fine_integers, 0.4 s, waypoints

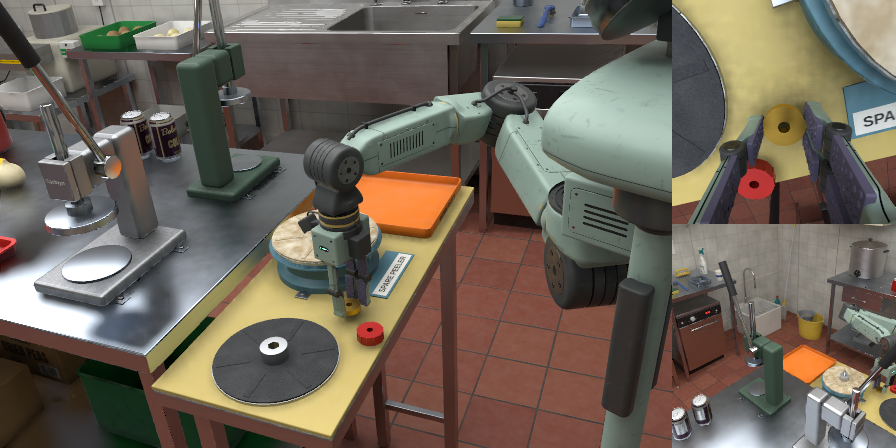R 562 162 34, 0 0 -100, 11 -99 0, 35. Camera -130 746 670, 68 -56 -48, -68 -73 -10
56208,16181,3352,31342,1708,-56,3528

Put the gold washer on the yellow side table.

56191,16166,1875,31351,1711,-33,5073
